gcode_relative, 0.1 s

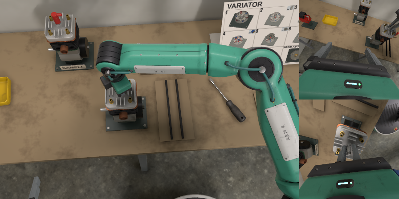R 676 -33 249, -1 0 -100, -100 5 1, 20. L 546 352 362, 72 -29 -64, -38 -93 -1, 110. Base. Camera 305 87 1113, 31 -20 -93, -55 -83 -1

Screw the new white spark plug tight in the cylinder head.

T1 G91 G1 X0.0 Y0.0 Z0.0 A0.0 B0.0 C0.0 S34.6
